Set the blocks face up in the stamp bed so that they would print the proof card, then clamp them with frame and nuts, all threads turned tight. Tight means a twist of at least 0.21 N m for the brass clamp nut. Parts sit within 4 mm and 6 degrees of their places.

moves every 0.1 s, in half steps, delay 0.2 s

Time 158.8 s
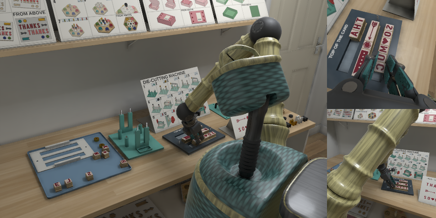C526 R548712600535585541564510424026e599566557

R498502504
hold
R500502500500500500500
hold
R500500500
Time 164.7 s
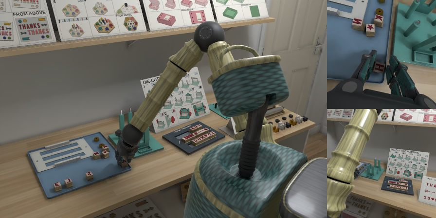C526 R459713555476585548590500544036e544570549

R500500500
hold
R500500500
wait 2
R500494500
R500484500
R500470500
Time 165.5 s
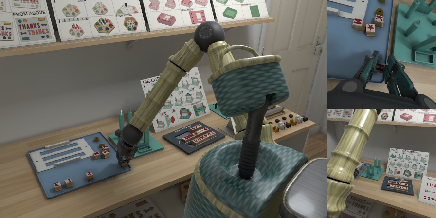C526 R459713555476585548590500544026e544570549

R501458498e528478489
R504452500500502500500e532476489
R511456505500504500500e532476489
R524472514501512498500e528484493
R540486522501520498500
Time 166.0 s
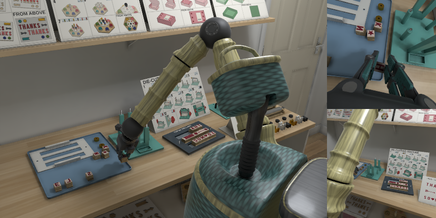C526 R459705555476585548590501544026e550565546

R560496532500528500500
R575498539500534500500e535490506
R583500540500538500500e536494509
R582500542501540498500e535494506
R584500543501540498500e538494505
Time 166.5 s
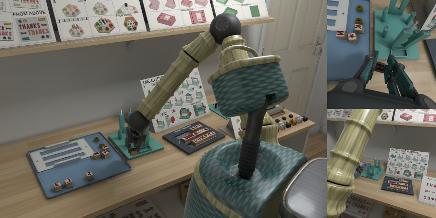C526 R473701562486585551597501524026e559562546

R586500542501540498500e538494505
R586500542501540498500e539494506
R583500540501538498500e539496508
R585500541501540498500e540498509
R585498544501540498500e541498507
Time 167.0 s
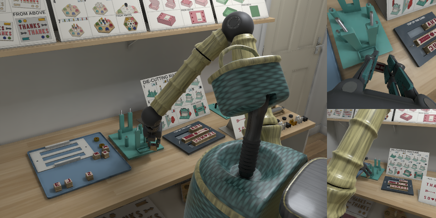C526 R496701574506585553599501488026e570560548

R585500541501540498500e541500507
R583500540501540498500e541502507
R582498542501538498500e543502508
R584498543501538498500e543502508
R581500539501538498500e540504508
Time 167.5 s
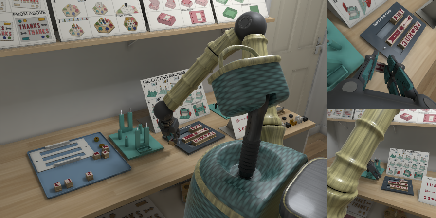C526 R519701585524585547588501453026e583561551

R576502537501536498500
R559506529501528498500
R540508519500520500500
R522510510501512498500
R509508504
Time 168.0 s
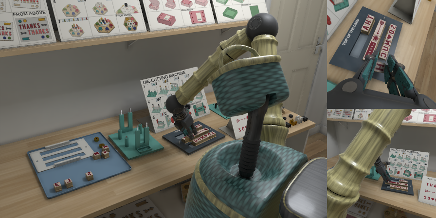C526 R539702595538585536569500427026e594562553

R502506501
hold
hold
R498500499
hold
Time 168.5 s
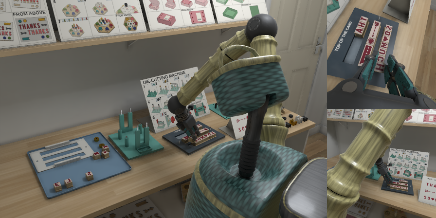C526 R543704597541585535565500424026e593563554

R500500500
hold
hold
hold
R499506497505500504500e507502503
R499514497511500510500
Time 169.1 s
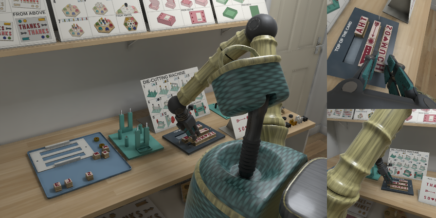C526 R543704597541585535565500424026e593563554

R502520496514500513500
R504522497514500513500
R505522498511498510500
R505518498506498505500
R504512495
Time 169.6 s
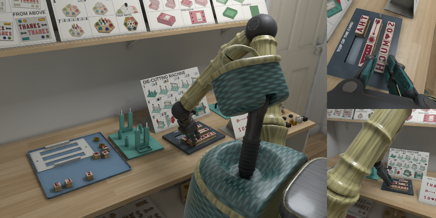C526 R543709597533584543564514424026e593563554

R503506495498500499500
R499504497493500492500
R496508505485502486500e485516517
R495510506483502485500
R497508505487500489500
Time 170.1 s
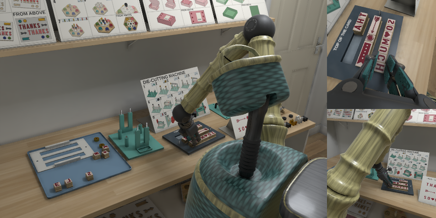C526 R544711596535584542565511424026e591564555

R497502501494498495500
hold
R500502500
hold
R500500500
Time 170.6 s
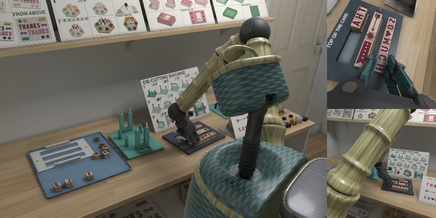C526 R543712597540585535565500424026e589567558

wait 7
R500500500500500500510
hold
hold
hold
hold
hold
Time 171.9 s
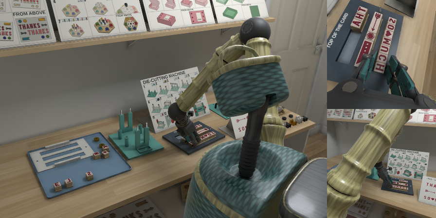C526 R543713597540585534565500424036e589567558

R500490500
R499480497
R495460496
R488448492e519478476
R471458482500502500500e500484482
R452478470e468492489
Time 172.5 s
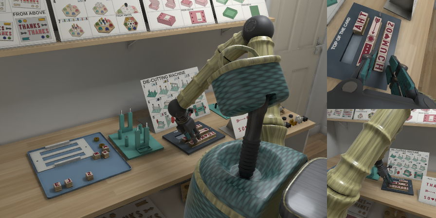C526 R542706597540585535565500424036e591564556

R427492462500502500500e437496492
R411498454e419500492
R404500451500502500500e415504492
R401500452500504500500e413508491
R398500457e413510491
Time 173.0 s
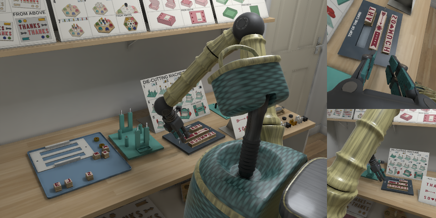C526 R525702587541585534564500423036e580562552

R398500459500502500500e414514489
R398500464499502502500e418518489
R396500467499502502500e419520488
R395500473499504502500e419524487
R392502474e419528487
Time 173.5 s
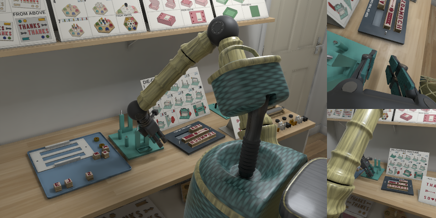C526 R497702576542585533562500421036e556565548

R392500479500502500500e422530487
R393500482500502500500e425532486
R393500486e426536484
R392500490501502503500e426538484
R390500493e427542485
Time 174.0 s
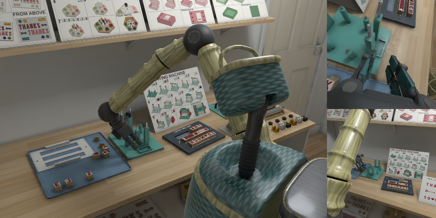C526 R467702570543584531559499420036e534572544

R391502496500502500500e426548484
R394502499500502500500e427554485
R401504503e434552486
R422508504502502501500e448546488
R445510504
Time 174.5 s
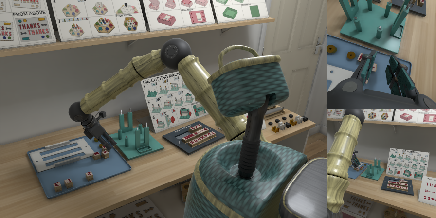C526 R438702568544585530558499418036e514585540

R470512503
R488510501
R499506502
R502504501
R500502500
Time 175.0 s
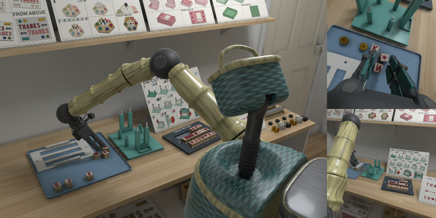C526 R427705569544584530557500418036e504594538

hold
hold
hold
R501510498
R500520496
R499528497
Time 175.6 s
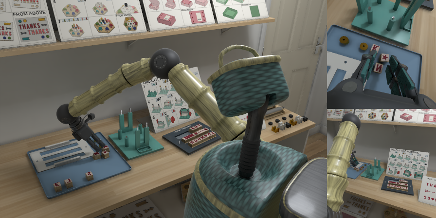C526 R427705569544585531557500418036e504594538

R499532497
R501526498
R500518500499502502500
hold
R500504500500500500500
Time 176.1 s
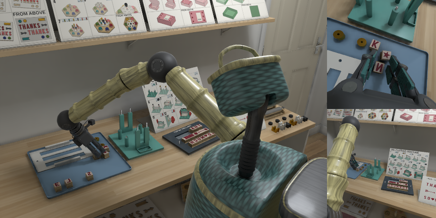C526 R427713568544584530557500418036e502597538

R500502500500500500464
hold
hold
hold
hold
